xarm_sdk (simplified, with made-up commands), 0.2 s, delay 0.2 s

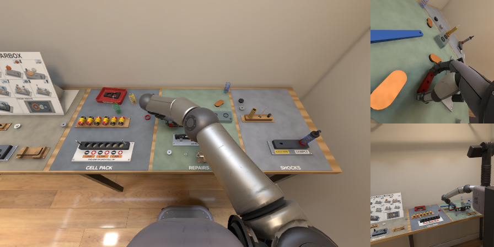R 527 51 12, 0 0 -100, 0 -100 0, 59, tips 13 3 104, 20 74 105, 5 75 105, -8 34 53. Base. Head 0 56. Camera 122 0 618, 56 0 -83, 0 -100 0
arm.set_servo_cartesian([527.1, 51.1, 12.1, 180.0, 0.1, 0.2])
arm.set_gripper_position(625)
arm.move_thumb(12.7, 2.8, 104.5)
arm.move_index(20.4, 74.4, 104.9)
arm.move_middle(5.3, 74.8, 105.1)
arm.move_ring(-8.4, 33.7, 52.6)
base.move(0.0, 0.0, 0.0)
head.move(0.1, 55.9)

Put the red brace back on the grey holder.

arm.set_servo_cartesian([526.4, 49.9, 24.9, 180.0, 0.0, 0.2])
arm.set_gripper_position(468)
arm.move_thumb(13.5, 19.0, 104.3)
arm.move_index(19.2, 64.3, 104.9)
arm.move_middle(5.3, 67.3, 104.1)
arm.move_ring(-8.4, 33.8, 50.1)
base.move(0.0, 0.1, 0.0)
head.move(0.0, 55.8)
